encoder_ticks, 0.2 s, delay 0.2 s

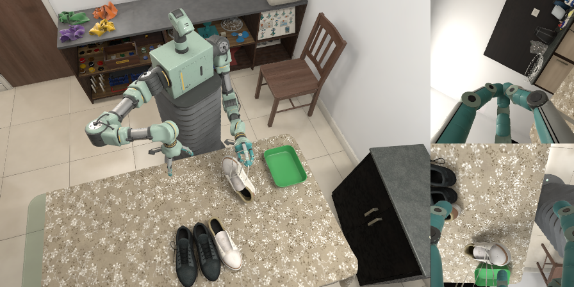R joints 115 68 -105 124 -114 111 70, 377 -333 404, -1 1 -100, -63 77 1, 142, tips 0 -82 147, 71 41 146, -71 41 146. L joints 21 -3 -30 100 3 -21 71, 616 -76 396, 84 -50 20, -31 -76 -56, 0, tips 0 7 149, 4 -2 148, -6 -1 148. Torso joints 499. Base. Camera 994 -568 1564, -41 32 -85, 64 77 -1
3351,2820,851,3463,752,3316,2844,142,0,-82,147,71,41,146,-71,41,146,2292,2016,1701,3183,2078,1814,2854,0,0,7,149,4,-2,148,-6,-1,148,499,0,0,2048

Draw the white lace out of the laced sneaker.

3351,2820,851,3463,752,3316,2843,142,0,-82,147,71,41,146,-71,41,146,2270,2021,1703,3137,2055,1889,2833,41,0,-22,129,-28,17,118,27,16,118,499,0,0,2048
